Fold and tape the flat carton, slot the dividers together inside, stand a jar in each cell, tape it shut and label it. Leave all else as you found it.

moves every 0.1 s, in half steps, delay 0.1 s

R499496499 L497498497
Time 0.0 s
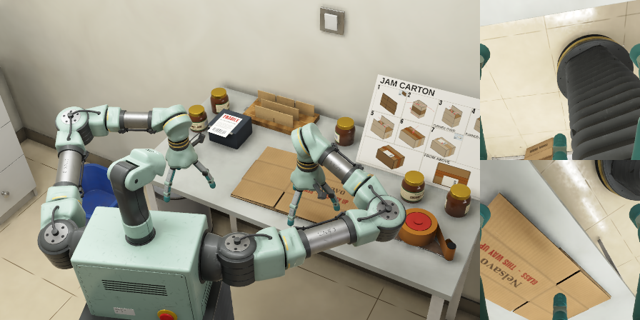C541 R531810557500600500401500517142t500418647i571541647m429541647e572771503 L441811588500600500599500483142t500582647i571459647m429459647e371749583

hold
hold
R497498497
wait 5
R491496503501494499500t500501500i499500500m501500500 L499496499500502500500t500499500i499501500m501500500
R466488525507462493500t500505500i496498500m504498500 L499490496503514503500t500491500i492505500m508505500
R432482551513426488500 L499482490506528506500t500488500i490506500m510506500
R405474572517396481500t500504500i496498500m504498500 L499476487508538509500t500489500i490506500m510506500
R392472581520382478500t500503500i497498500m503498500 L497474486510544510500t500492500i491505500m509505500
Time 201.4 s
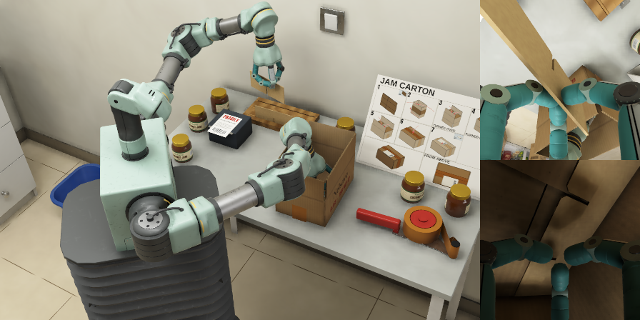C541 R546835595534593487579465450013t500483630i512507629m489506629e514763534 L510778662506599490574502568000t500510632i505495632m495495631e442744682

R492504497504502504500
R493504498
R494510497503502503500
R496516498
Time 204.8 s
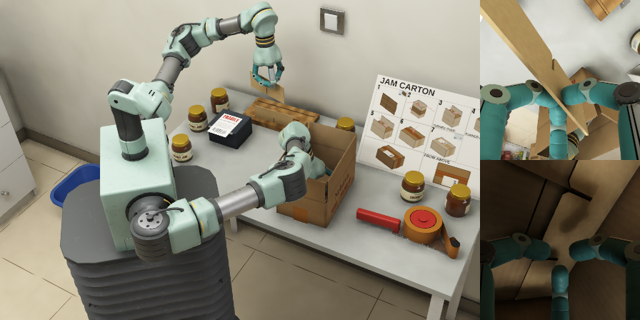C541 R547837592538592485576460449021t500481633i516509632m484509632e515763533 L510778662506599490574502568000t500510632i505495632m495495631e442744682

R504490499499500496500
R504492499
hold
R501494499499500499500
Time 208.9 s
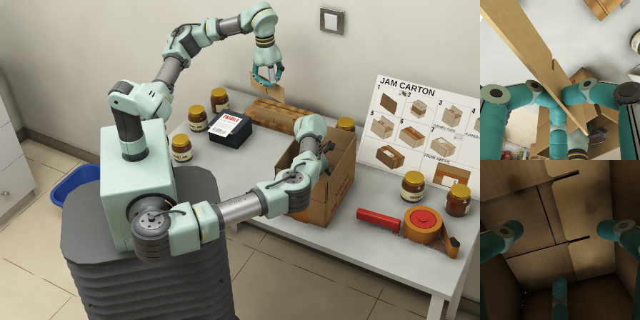C541 R540830593506600497526496404084t500450647i543525646m457525647e518766527 L510778662506599490574502568000t500510632i505495632m495495631e442744682

R492506497505536509500
R493506498505534509500t500496500i503502500m496502500
R493506498504526507500
R496508498i503502500m497502500
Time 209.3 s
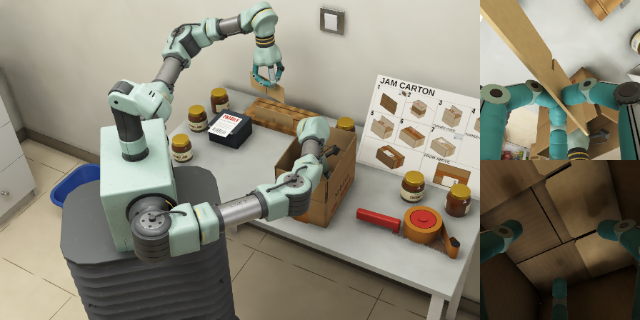C541 R539832594501600499508499400087t500448647i544526647m455525647e518769526 L510778662506599490574502568000t500510632i505495632m495495631e442744682

R497510497501506504500
R500512497503502503500
R499512496503500503500
R499510496503500503500
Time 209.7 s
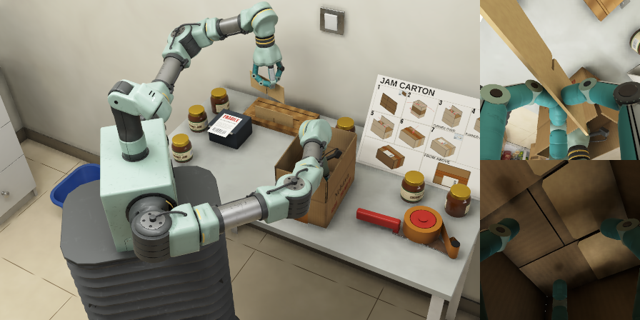C541 R539834594498600500503500400091t500446647i546527647m454527647e518771526 L510778662506599490574502568000t500510632i505495632m495495631e442744682

R499506496
hold
hold
hold
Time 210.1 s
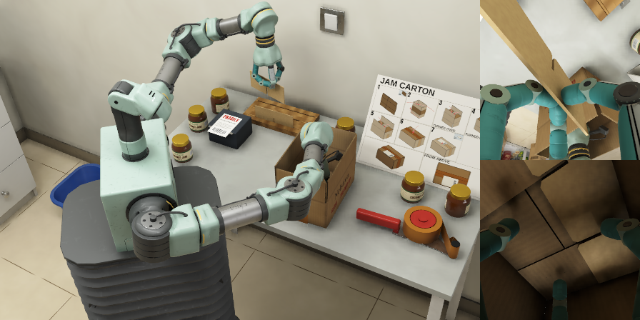C541 R539835593497600501503501400091t500446647i546527647m454527647e518772526 L510778662506599490574502568000t500510632i505495632m495495631e442744682

R497502497
R497506497
R497510497
R497510497
R499508499
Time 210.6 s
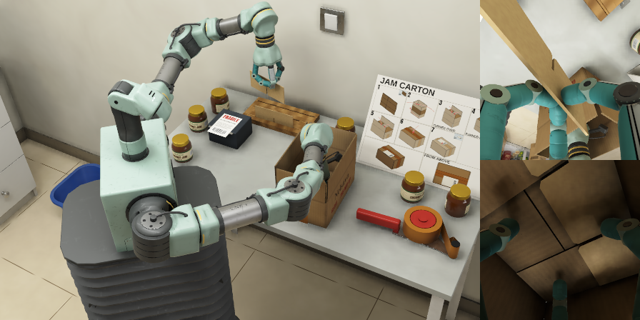C541 R539837593497600501503501400091t500446647i546527647m454527647e518773526 L510778662506599490574502568000t500510632i505495632m495495631e442744682

hold
hold
hold
hold
R497500497
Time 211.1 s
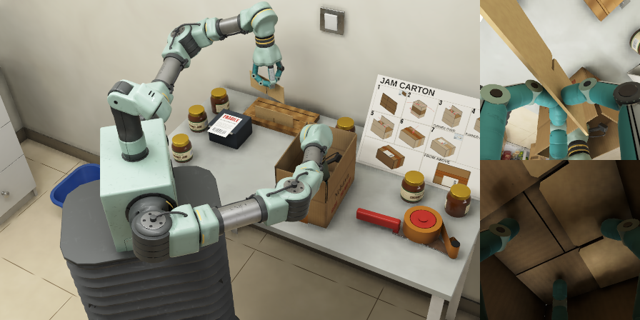C541 R539837594498600501503501400091t500446647i546527646m454527647e518773526 L510778662506599490574502568000t500510632i505495632m495495631e442744682

R490500501
R482500504i501500501
R474500508e494512511
R471500511i500498501e493514513
R470500512
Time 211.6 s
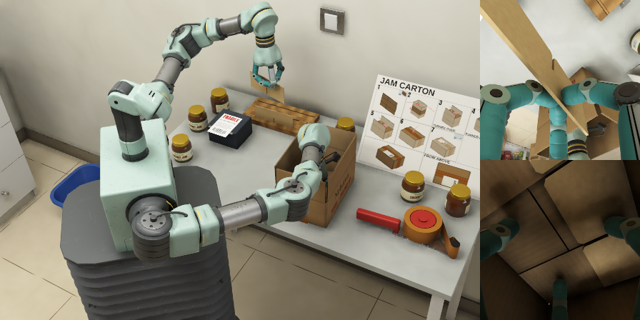C541 R537837594498600501503501400094t500446647i550529647m454527647e517773526 L510778662506599490574502568000t500510632i505495632m495495631e442744682

R470500512i496497500
R470500512i495497500
R470500512i494497500
R477500508i494497500
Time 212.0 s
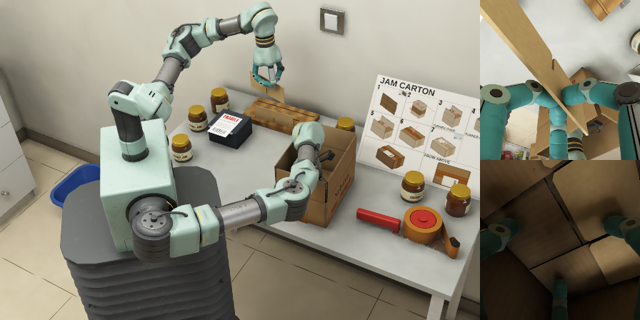C541 R533837597498600501503501400093t500446647i549528647m454527647e517775527 L510778662506599490574502568000t500510632i505495632m495495631e442744682

hold
Ri495497500
hold
hold
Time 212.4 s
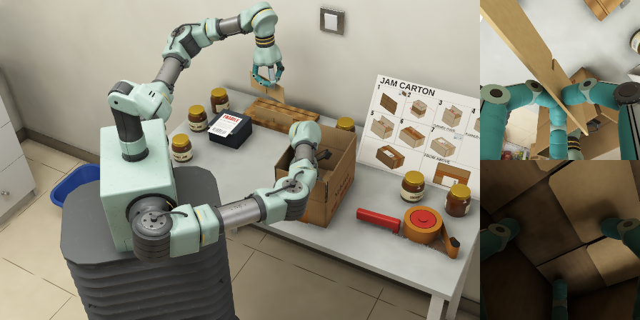C541 R531837598498600501503501400091t500446647i547527646m454527647e516775528 L510778662506599490574502568000t500510632i505495632m495495631e442744682

R487500501
R482498504i497498501
R482492504
R492488500t500496500i501500501m496502500
R507488493t500495500i503502501m495503500
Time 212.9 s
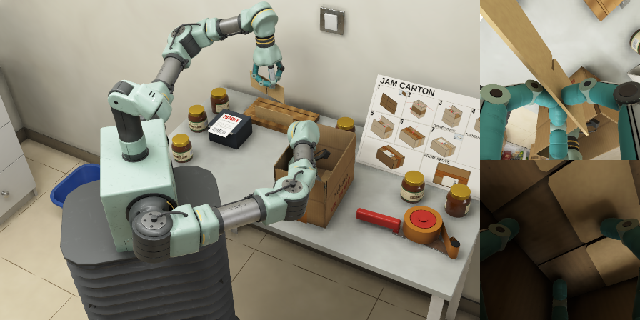C541 R530837598498600501503501400091t500446647i546526647m454527647e516775529 L510778662506599490574502568000t500510632i505495632m495495631e442744682

R523490486499500501500i505503500
R534494481496500501500i504503499
R537496478i503502499
R537496478496500501500
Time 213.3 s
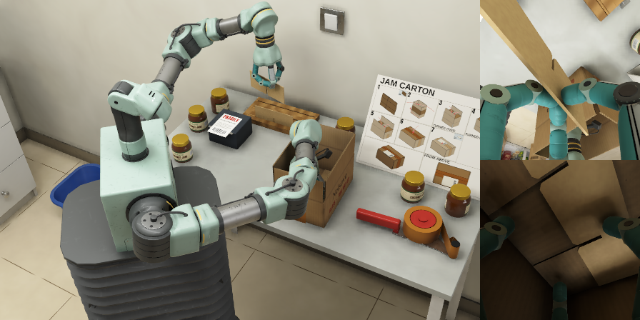C541 R532836597497600500503500400100t500441647i549528647m449529647e516774528 L510778662506599490574502568000t500510632i505495632m495495631e442744682

R536496480497500500500
R526496484497500500500
R514498489
R504502493
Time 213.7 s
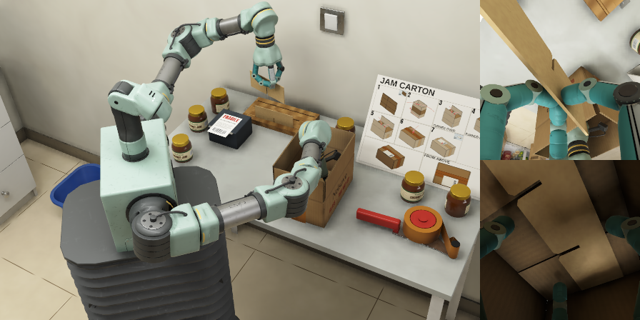C541 R538836594497600498503498400101t500441647i551529647m449529647e517772529 L510778662506599490574502568000t500510632i505495632m495495631e442744682

R500508497
R499512496
R497514497
R499510496
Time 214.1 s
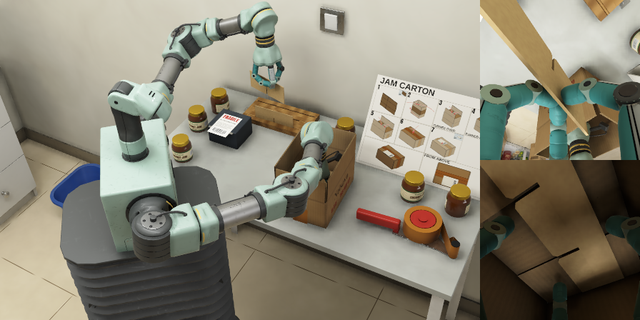C541 R539837594497600498503498400101t500441647i551529647m449529647e516773529 L510778662506599490574502568000t500510632i505495632m495495631e442744682

hold
hold
hold
Rt500505500i496498500m504498500
Rt500506500i491495500m510495500
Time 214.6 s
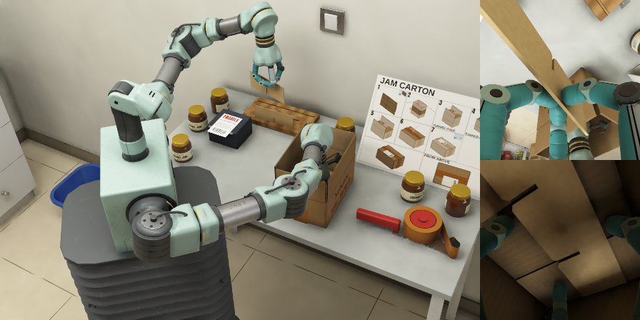C541 R539839594497600498503498400101t500441647i551529647m449529647e516774529 L510778662506599490574502568000t500510632i505495632m495495631e442744682

hold
Rt500507500i496497500m504497500
Rt500498500i499499500m501499500
Rt500502500i493496500m506496500
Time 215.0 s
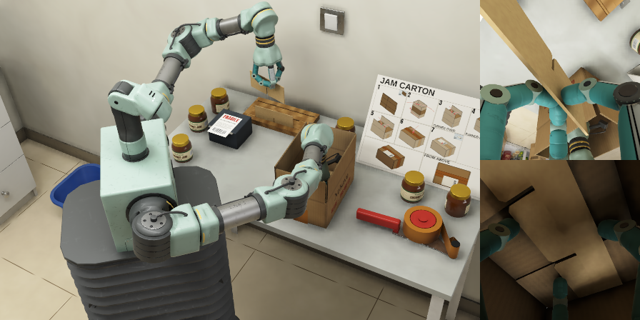C541 R539839594497600498503498400086t500447647i544525647m457525647e516774529 L510778662506599490574502568000t500510632i505495632m495495631e442744682

hold
Rt500505499i491495499m508496499
Rt500506500i491495499m508496499
Ri490495499m509497499
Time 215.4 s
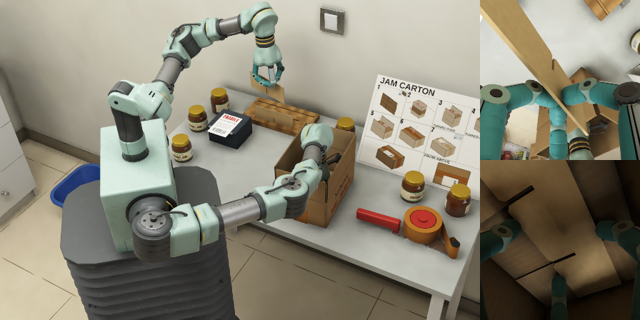C541 R539839594497600498503498400081t500449647i542524647m459522647e516774529 L510778662506599490574502568000t500510632i505495632m495495631e442744682

Rt500505500m508497499
hold
Ri491494499
R497498497t500502499i492495499m505500499
R497490497t500501500i494496500m504501500
R497484497t500500499i495497500m503502500
R497476497t500499500i496497500m502502500
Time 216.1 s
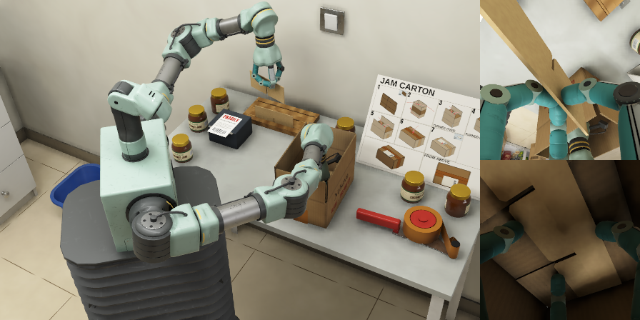C541 R539838594497600498503498400078t500451646i542524647m461520646e516773529 L510778662506599490574502568000t500510632i505495632m495495631e442744682

R497472497t500501500i499499500m499502500
R497470497i504502500m496503500
R497472497
R497478497i503502500m497502500
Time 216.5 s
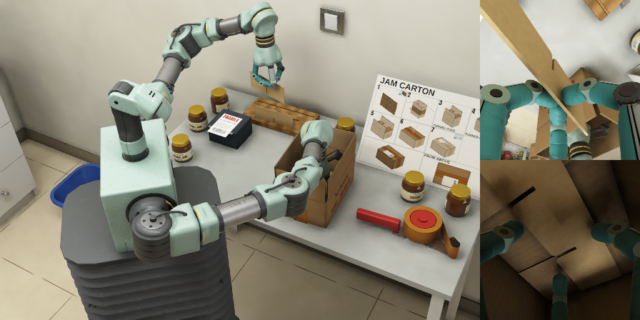C541 R539835594497600498503498400076t500451646i539522647m461522646e517771529 L510778662506599490574502568000t500510632i505495632m495495631e442744682

hold
hold
hold
hold
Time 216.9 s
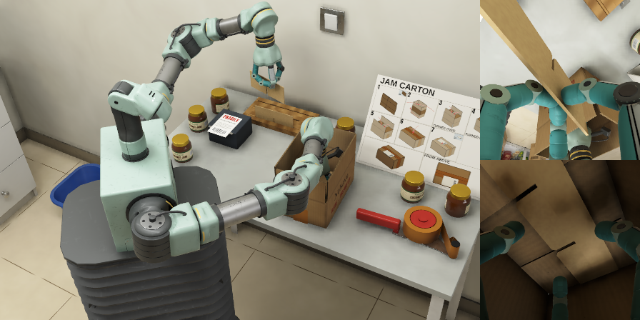C541 R539833594497600498503498400080t500452646i541524647m459524646e517769529 L510778662506599490574502568000t500510632i505495632m495495631e442744682

R499500496499488501500t500495500i504503500m495503500
R499500496499476501500
R500502494497466503500i504502500m496502500
R500500494497464503500
R502500493497462503500
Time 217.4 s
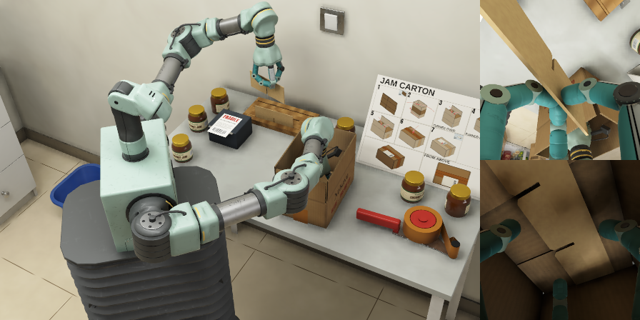C541 R539833594496600497512497401089t500447646i545526647m455526646e517769529 L510778662506599490574502568000t500510632i505495632m495495631e442744682

R502500493497462503500
R502502493497460503500
R500502494497460503500
R500502494496462504500
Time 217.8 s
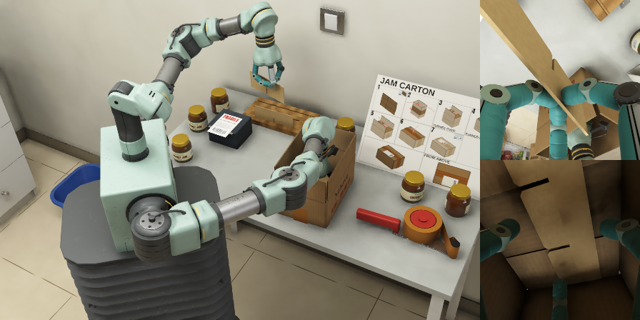C541 R540834593495600494532496405089t500447646i546526647m455526646e516768531 L510778662506599490574502568000t500510632i505495632m495495631e442744682

R499502493496464504500t500499500i501501500m499501500
R500508492497474503500
R499514493
R500520494
